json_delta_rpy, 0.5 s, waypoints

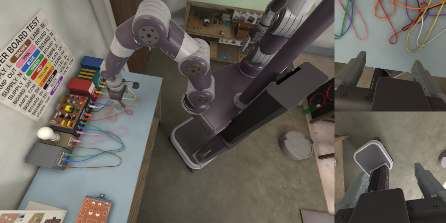R 189 -354 225, 0 0 -100, -35 -94 0, 94. L 302 459 181, 2 1 -100, 70 -71 0, 94. Base. Camera -148 513 872, 35 -27 -90, -56 -83 4

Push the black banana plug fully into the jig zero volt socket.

{"right": {"position": {"x": 0.2, "y": 0.3, "z": 0.1}}, "left": {"position": {"x": -3.8, "y": -5.1, "z": 2.0}, "rotation": {"roll": -1.1, "pitch": 1.1, "yaw": -0.2}}, "base": {"forward": -0.1, "left": -0.1, "turn_left": 0.0}}
